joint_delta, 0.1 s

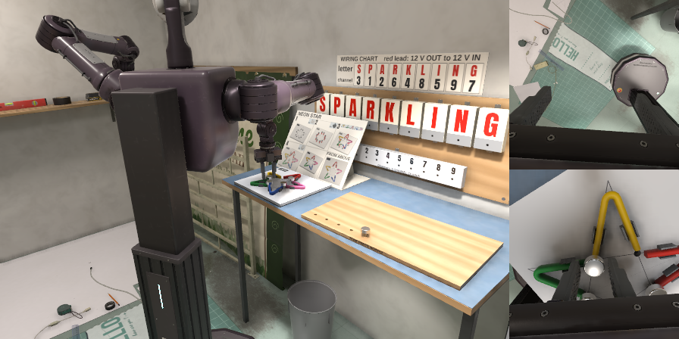R joints 91 14 -114 76 -68 6 -64, 519 -68 42, 0 0 -100, 61 -79 0, 36. L joints 17 135 -17 115 -74 41 107, 327 462 331, 0 0 -100, 0 -100 0, 110. Torso joints 797. Base. Camera -777 -601 571, 86 40 -33, 40 -91 -5

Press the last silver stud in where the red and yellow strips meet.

R515506509513486507504500 L501500500500500500500500 B500500500
